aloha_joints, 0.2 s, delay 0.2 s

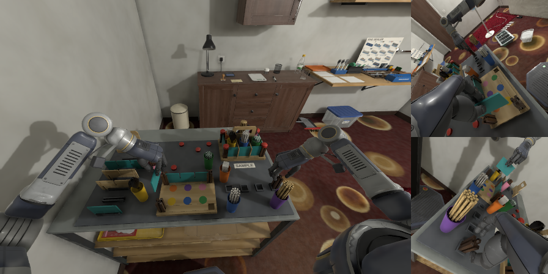R joints 79 69 -80 75 104 -93 -88, 412 -389 104, 0 1 -100, 11 99 1, 40, tips 15 19 124, 24 74 126, 7 74 125, -10 40 66, -22 39 59. L joints 41 66 -63 90 94 -92 -50, 454 113 198, 0 0 -100, 8 100 0, 0, tips 15 -39 125, 24 -52 126, 7 -54 125, -10 -43 56, -22 -42 50. Torso joints 598. Base. Camera 116 -15 647, 73 -12 -67, -16 -99 0
[0.720, 1.160, -1.092, 1.575, 1.646, -1.614, -0.873, 0.00, 0.015, -0.039, 0.125, 0.024, -0.052, 0.126, 0.007, -0.054, 0.125, -0.010, -0.043, 0.056, -0.022, -0.042, 0.050, 1.382, 1.198, -1.401, 1.312, 1.818, -1.620, -1.542, 0.42, 0.015, 0.019, 0.124, 0.024, 0.074, 0.126, 0.007, 0.074, 0.125, -0.010, 0.040, 0.066, -0.022, 0.039, 0.059, 0.598, 0.000, 0.000, 0.000]

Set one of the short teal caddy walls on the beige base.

[0.730, 1.112, -1.128, 1.581, 1.617, -1.594, -0.914, 0.00, 0.018, -0.054, 0.120, 0.022, -0.045, 0.123, 0.006, -0.047, 0.122, -0.010, -0.044, 0.056, -0.022, -0.042, 0.050, 1.380, 1.164, -1.433, 1.284, 1.786, -1.589, -1.582, 0.42, 0.015, 0.019, 0.124, 0.024, 0.074, 0.126, 0.007, 0.074, 0.125, -0.010, 0.040, 0.065, -0.021, 0.040, 0.058, 0.598, 0.000, 0.000, 0.000]
